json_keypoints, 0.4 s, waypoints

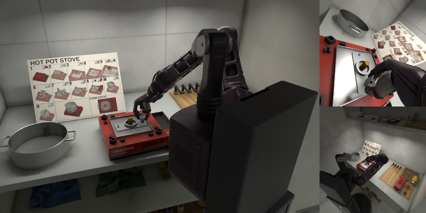R 443 -58 93, 0 0 -100, 90 44 0, 20, tips 13 23 104, 20 55 105, 5 56 105, -9 35 49, -18 35 44. Base. Camera -339 466 643, 69 -55 -47, -62 -79 1
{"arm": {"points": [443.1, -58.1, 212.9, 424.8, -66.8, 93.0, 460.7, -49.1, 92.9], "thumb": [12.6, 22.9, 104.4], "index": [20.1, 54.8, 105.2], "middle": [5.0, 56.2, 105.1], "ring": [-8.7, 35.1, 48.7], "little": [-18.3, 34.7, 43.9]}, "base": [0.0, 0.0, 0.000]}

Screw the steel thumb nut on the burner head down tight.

{"arm": {"points": [443.9, -58.3, 212.6, 432.5, -54.0, 92.6, 454.6, -63.0, 92.6], "thumb": [13.6, 36.0, 100.4], "index": [19.1, 46.9, 103.2], "middle": [4.9, 48.2, 102.0], "ring": [-8.7, 36.2, 47.2], "little": [-17.7, 34.1, 43.1]}, "base": [0.0, -0.2, 0.000]}
